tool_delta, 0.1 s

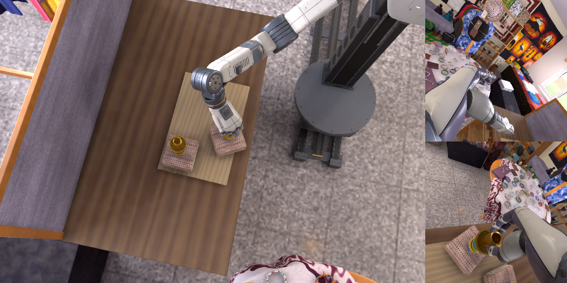R 76 1215 389, -1 100 1, 63 1 -78, 22, tips 14 28 125, 24 65 125, 6 64 125, -10 40 65, -21 39 58. L 621 857 243, -98 20 -6, -6 2 100, 96, tips 15 12 123, 21 -106 124, 4 -106 125, -13 -107 122, -28 -104 102. Camera 1409, 2 96 26, 100 -2 0

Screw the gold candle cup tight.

R501500500500500556484t504521493i499491497m500492497r500500497l501501497 L500500500
